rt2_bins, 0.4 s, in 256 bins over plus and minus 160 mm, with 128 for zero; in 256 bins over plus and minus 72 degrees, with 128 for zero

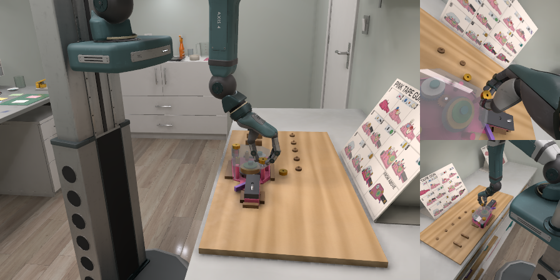R 509 25 89, 0 0 -100, 100 2 0, 18, tips 15 29 124, 24 62 126, 6 62 125. Base. Camera 771 -843 493, -41 84 -36, 90 43 -3

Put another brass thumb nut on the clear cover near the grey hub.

0 128 128 128 128 128 128 195 127 116 131 129 136 130 128 134 129 128 128 128
